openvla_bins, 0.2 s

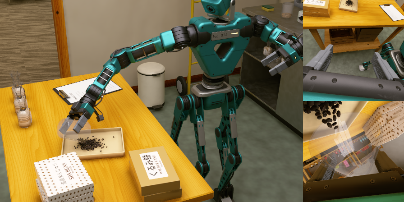R -335 118 1706, -41 74 -53, 72 -9 -69, 87. L 501 -145 1782, -81 54 21, -8 -47 88, 94. Camera 1867, -1 -88 -47

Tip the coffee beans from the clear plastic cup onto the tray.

126 128 127 132 118 135 219 128 128 128 128 128 128 255
